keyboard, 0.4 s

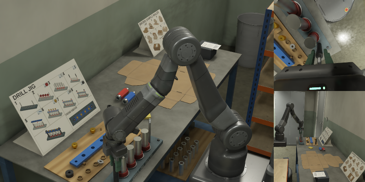R -85 1042 1129, 0 100 0, 52 0 -85, 30. Base. Camera 1147, 0 53 85, 100 0 0

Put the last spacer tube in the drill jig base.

> r36
